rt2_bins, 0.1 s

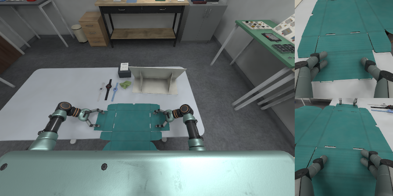R 386 -68 21, -1 79 -61, 99 8 9, 80, tips 0 -49 146, 12 48 147, -12 49 146. L 390 358 21, -1 -70 -71, -99 10 -8, 81, tips 0 50 145, 12 -47 147, -12 -48 146. Base. Head 0 57. Camera 118 -2 741, 54 0 -84, 0 -100 0

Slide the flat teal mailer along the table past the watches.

0 128 136 128 128 128 128 95 128 128 128 128 128 128 128 128 128 128 136 128 128 128 128 88 128 128 128 128 128 128 128 128 128 128 128 128 128 128
